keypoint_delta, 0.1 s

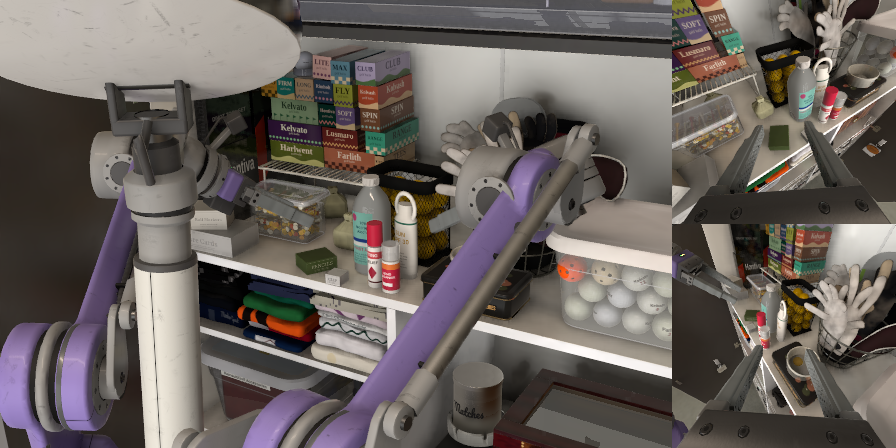R 145 396 1028, -31 50 81, 93 0 36, 61. L -80 434 1184, 73 55 39, 47 0 -88, 59. Camera 1779, -2 36 93, 100 4 0

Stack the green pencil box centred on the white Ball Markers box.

R500500501500500499500500499 L482531513498505487506505491
